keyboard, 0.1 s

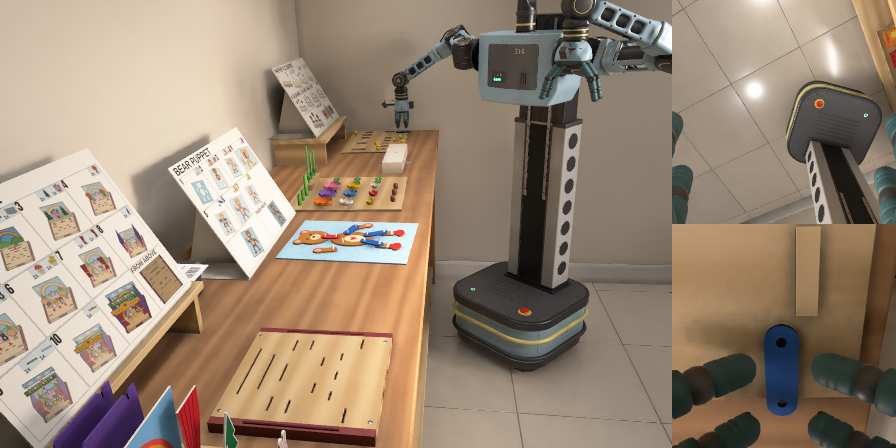R 267 541 2509, 0 100 0, 19 0 98, 25, tips 19 -21 109, 19 21 109, -19 21 109, -19 -21 109. L 597 257 1470, 0 100 0, -78 0 63, 112, tips 19 66 131, 19 -66 131, -19 -66 131, -19 66 131. Base. Camera 1343, -3 37 93, 100 7 0

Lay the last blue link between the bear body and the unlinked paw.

R> f5
